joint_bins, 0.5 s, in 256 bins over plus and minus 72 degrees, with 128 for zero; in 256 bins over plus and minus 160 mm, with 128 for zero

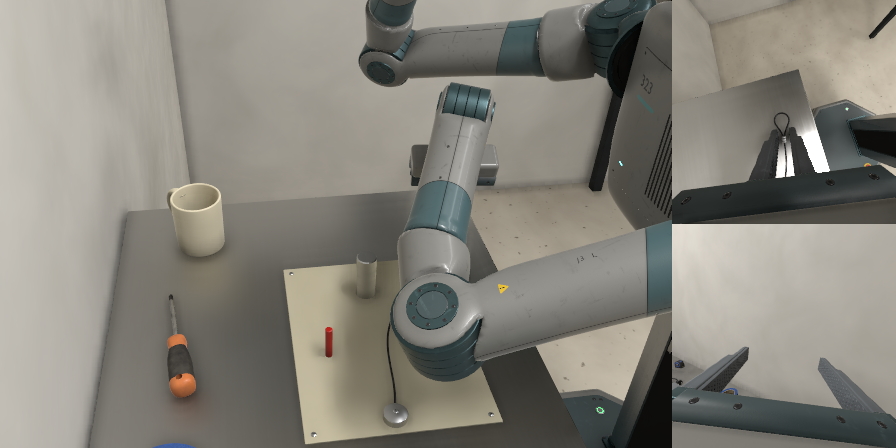R joints 64 38 -8 135 -124 86 39, 606 -218 459, 88 48 -7, 46 -88 -14, 128. L joints 69 0 -78 119 -109 93 16, 362 -176 21, -4 -30 -95, -99 13 0, 20. Torso joints 640. Camera 679 759 727, -12 -80 -59, -99 14 1

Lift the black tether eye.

128 128 128 128 128 128 128 255 127 128 127 128 127 127 127 39 128
